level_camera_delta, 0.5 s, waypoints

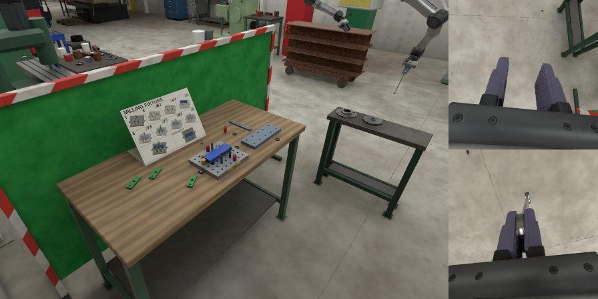R 1535 773 2264, -25 96 -9, -70 -12 71, 7. L 1214 546 2866, 47 65 -60, -79 0 -62, 36. Base. Camera 1739, 0 57 82, 100 1 0

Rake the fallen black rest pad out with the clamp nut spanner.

R517500315484508481493 L500500500 B500500500
